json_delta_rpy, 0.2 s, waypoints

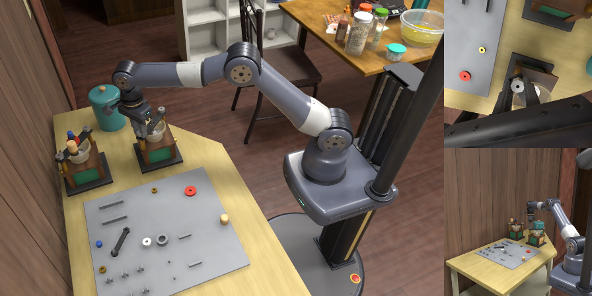R 627 -254 176, -1 0 -100, 59 -80 0, 22. Base. Camera 645 656 977, -22 -67 -71, -95 33 -1

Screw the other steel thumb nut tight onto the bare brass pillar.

{"arm": {"position": {"x": 1.0, "y": -0.2, "z": 0.3}, "rotation": {"roll": -0.1, "pitch": -0.4, "yaw": -28.5}, "grip": 0.00}}
